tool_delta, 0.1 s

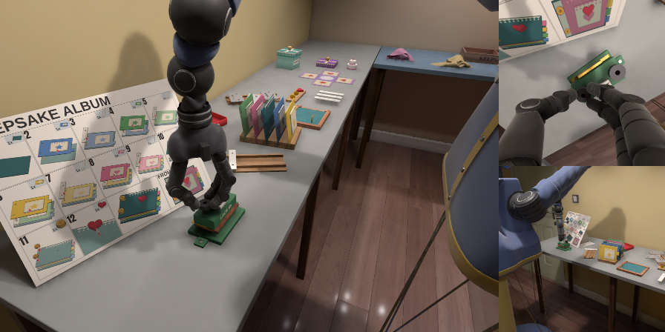R -93 415 522, 1 100 1, 89 -1 45, 16, tips 0 -20 176, 15 17 177, -15 19 178. Base. Camera 509, 1 54 84, 100 -1 0

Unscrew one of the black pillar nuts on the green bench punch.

R498500500501500448485t500512495i500491497m500489496 B500500500
